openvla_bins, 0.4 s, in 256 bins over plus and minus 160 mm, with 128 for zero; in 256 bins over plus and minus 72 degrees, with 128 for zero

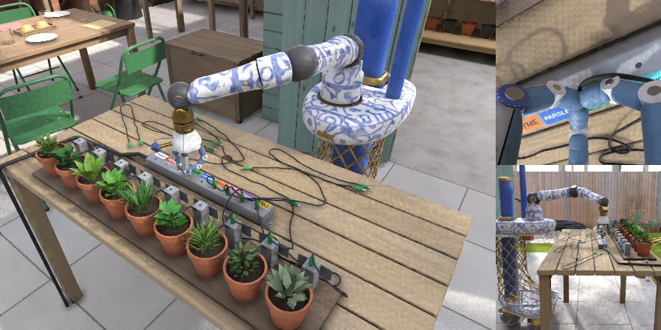R -179 21 1133, 1 82 57, 3 -57 82, 0, tips 0 -2 131, 9 4 129, -7 4 131. Base. Camera 736, -1 -81 -58

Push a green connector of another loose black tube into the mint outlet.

128 130 129 128 128 128 14 128 128 128 128 128 128 128 128 128 128 128 128
